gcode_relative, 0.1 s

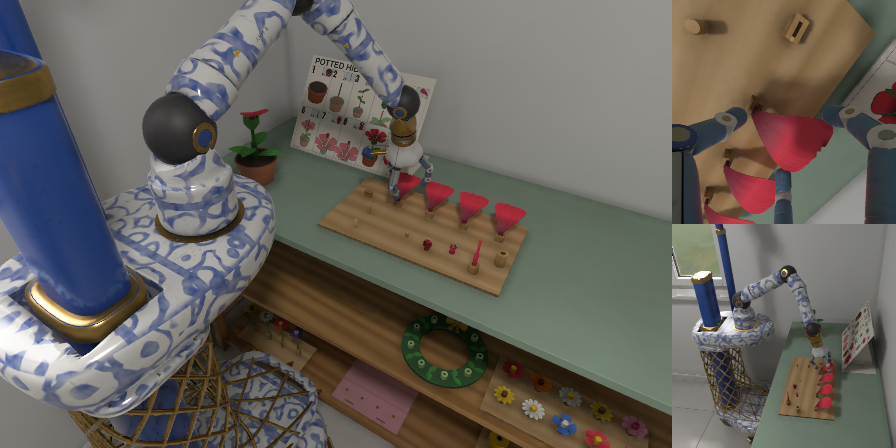R 570 -185 68, 27 1 -96, 96 1 27, 81, tips 0 -47 146, 43 24 147, -43 24 147. Camera -336 -548 669, 67 43 -61, 54 -84 0

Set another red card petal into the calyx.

G91 G1 X-1.0 Y0.3 Z0.9 A0.0 B0.0 C0.0 S65.8
